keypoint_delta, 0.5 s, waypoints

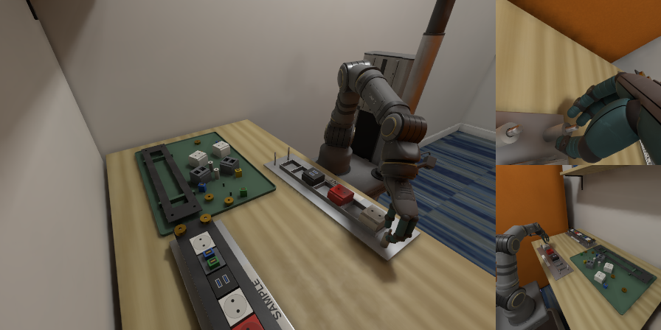R 295 397 332, -8 100 0, -17 -1 -99, 23, tips 13 21 104, 18 57 105, 3 57 105. Base. Camera 453, -2 55 83, 100 3 0

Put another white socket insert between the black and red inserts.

R415459559539501534469500477t500480500i499521500m500520500 B500500500
